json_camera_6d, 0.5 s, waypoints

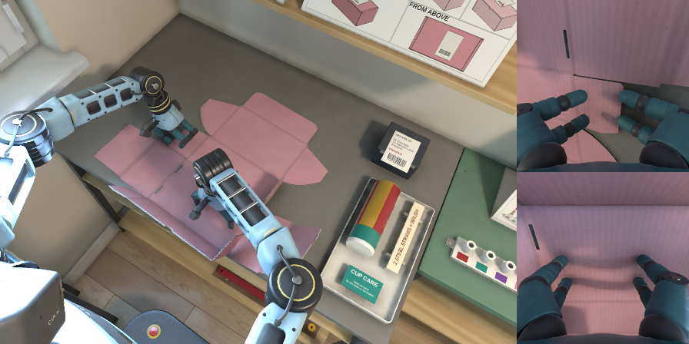R -106 96 997, -5 47 88, -82 -52 23, 93, tips 18 -55 131, 19 54 131, -19 54 131, -19 -55 131. L -223 -85 1102, 25 64 73, -78 -31 54, 35, tips 18 26 110, 19 -25 110, -19 -25 110, -19 26 110. Base. Camera 940, 5 -48 -88
{"right": {"position": [-0.106, 0.096, 0.997], "rotation": [-0.568, 0.711, -0.414, -0.822, -0.520, 0.233], "gripper": 0.093, "thumb": [0.018, -0.055, 0.131], "index": [0.019, 0.054, 0.131], "middle": [-0.019, 0.054, 0.131], "ring": [-0.019, -0.055, 0.131]}, "left": {"position": [-0.223, -0.085, 1.102], "rotation": [-0.567, 0.708, -0.422, -0.784, -0.307, 0.539], "gripper": 0.035, "thumb": [0.018, 0.026, 0.110], "index": [0.019, -0.025, 0.110], "middle": [-0.019, -0.025, 0.110], "ring": [-0.019, 0.026, 0.110]}, "base": [0.000, 0.000, 0.000]}

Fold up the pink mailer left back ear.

{"right": {"position": [-0.107, 0.101, 1.004], "rotation": [-0.569, 0.708, -0.418, -0.821, -0.520, 0.237], "gripper": 0.093, "thumb": [0.019, -0.055, 0.131], "index": [0.019, 0.054, 0.131], "middle": [-0.019, 0.055, 0.131], "ring": [-0.019, -0.054, 0.131]}, "left": {"position": [-0.213, -0.093, 1.077], "rotation": [-0.567, 0.707, -0.423, -0.783, -0.303, 0.542], "gripper": 0.035, "thumb": [0.019, 0.026, 0.110], "index": [0.019, -0.025, 0.110], "middle": [-0.019, -0.025, 0.110], "ring": [-0.019, 0.025, 0.109]}, "base": [0.000, 0.000, 0.000]}
